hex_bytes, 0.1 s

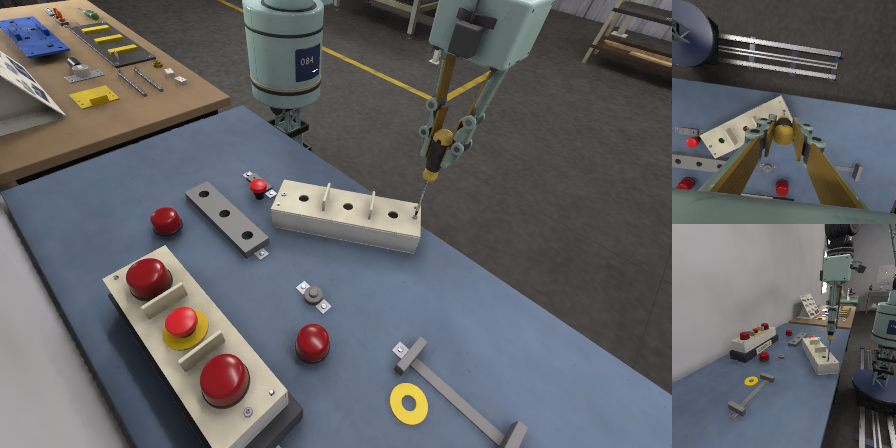R 213 329 500, 0 100 0, 72 0 -70, 30. Base. Camera 569, 6 74 68, 100 -8 0

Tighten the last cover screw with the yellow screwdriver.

8007FB8007FA7F4608E23800800800
